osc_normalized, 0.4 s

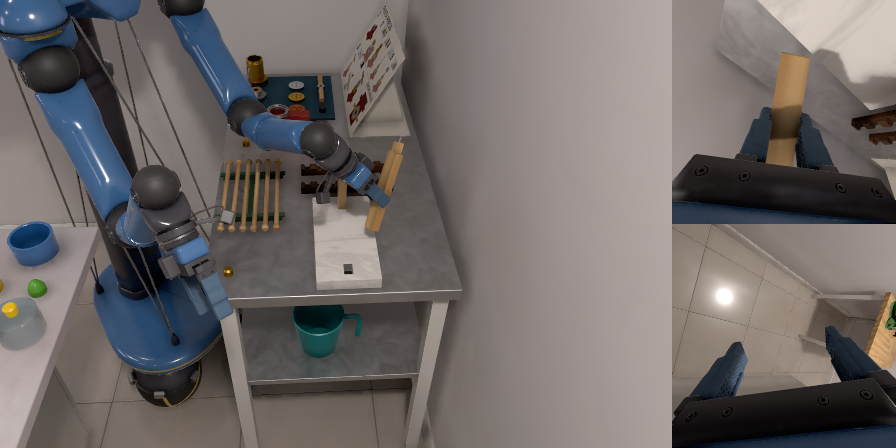R 639 -460 233, 57 -25 -78, 72 -32 62, 94. L 737 30 159, 50 39 -78, -80 55 -24, 31. Base. Camera 1102 -927 989, -33 67 -67, 89 45 1

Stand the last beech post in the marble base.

[0.000, 0.000, 0.000, 0.000, 0.000, 0.000, -1.00, -0.074, -0.400, -0.052, 0.359, -0.113, -0.280, 1.00, 0.000, 0.000, 0.000]
